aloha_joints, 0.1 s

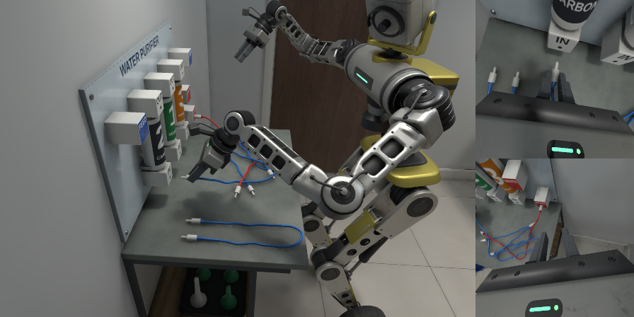R joints 28 74 7 123 -98 88 19, 430 -351 267, 65 16 -74, 24 -97 0, 28. L joints 57 28 -51 91 -143 80 36, 605 137 90, 60 -9 -80, -16 -99 0, 13. Torso joints 351. Base. Camera 556 849 616, -9 -83 -55, -100 10 1
[0.988, 0.484, -0.883, 1.593, -2.500, 1.400, 0.633, 0.12, 0.482, 1.297, 0.128, 2.142, -1.719, 1.536, 0.336, 0.26, 0.351, 0.000, 0.000, 0.000]

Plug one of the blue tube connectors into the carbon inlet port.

[0.998, 0.470, -0.886, 1.559, -2.500, 1.388, 0.621, 0.00, 0.482, 1.296, 0.127, 2.141, -1.719, 1.536, 0.336, 0.26, 0.351, 0.000, 0.000, 0.000]
